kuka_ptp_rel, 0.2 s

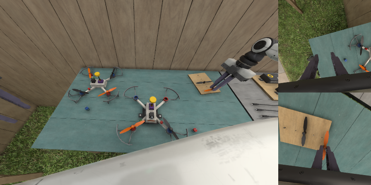R joints 73 83 -81 73 104 -84 76, 395 -557 66, 0 24 -97, -100 -4 -1, 12. L joints 81 77 -64 114 95 -106 105, 380 380 199, 0 0 -100, 92 -38 0, 45. Torso joints 354. Base. Camera 142 -17 514, 58 -14 -80, -23 -97 0

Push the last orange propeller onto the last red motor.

R: PTP_REL {A1 -0.54, A2 5.50, A3 0.62, A4 13.79, A5 -0.85, A6 -0.77, A7 -1.46}
R: GRIP(0.3)
